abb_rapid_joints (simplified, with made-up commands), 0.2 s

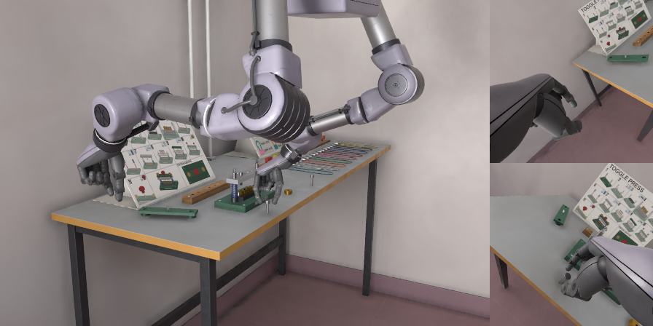R joints -33 -4 103 14 -35 -20, 244 -215 45, -1 8 -100, 99 16 0, 14, tips 15 26 125, 22 66 126, 5 43 74, -11 40 66, -27 37 59. L joints -23 22 119 31 -57 -4, 354 300 181, -4 -14 -99, -97 26 0, 15, tips 15 -25 124, 22 -67 126, 5 -44 74, -11 -40 66, -27 -38 59. Torso joints 674. Base. Camera -421 1088 496, 48 -85 -23, -87 -49 0
T_ROB_R: MoveAbsJ [-33.5,-3.8,102.8,14.3,-34.5,-20.3], v10, fine, tool0;
T_ROB_R: g_MoveTo 13.5;
T_ROB_R: Set_thumb [14.6,26.2,125.0];
T_ROB_R: Set_index [22.2,66.1,125.8];
T_ROB_R: Set_middle [5.0,43.4,73.8];
T_ROB_R: Set_ring [-11.3,40.1,66.0];
T_ROB_R: Set_little [-27.0,37.3,59.4];
T_ROB_L: MoveAbsJ [-22.8,22.4,118.6,31.3,-57.4,-4.4], v10, fine, tool0;
T_ROB_L: g_MoveTo 15.1;
T_ROB_L: Set_thumb [15.2,-25.4,124.1];
T_ROB_L: Set_index [22.3,-67.3,125.8];
T_ROB_L: Set_middle [5.0,-43.7,74.3];
T_ROB_L: Set_ring [-11.3,-39.6,65.8];
T_ROB_L: Set_little [-27.1,-37.7,59.0];
Set_torso [673.9];
Set_base [0.0,0.0,0.0];

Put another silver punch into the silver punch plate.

T_ROB_R: g_MoveTo 4.5;
T_ROB_R: Set_thumb [14.6,33.2,125.0];
T_ROB_R: Set_index [21.2,60.1,125.8];
T_ROB_R: Set_middle [5.0,44.0,73.3];
T_ROB_R: Set_ring [-11.3,40.1,66.1];
T_ROB_R: Set_little [-27.3,37.3,58.9];
T_ROB_L: Set_thumb [15.3,-25.7,124.2];
T_ROB_L: Set_index [22.7,-67.4,125.8];
T_ROB_L: Set_middle [5.0,-43.7,74.4];
T_ROB_L: Set_ring [-11.4,-39.6,65.9];
T_ROB_L: Set_little [-27.1,-37.7,59.1];
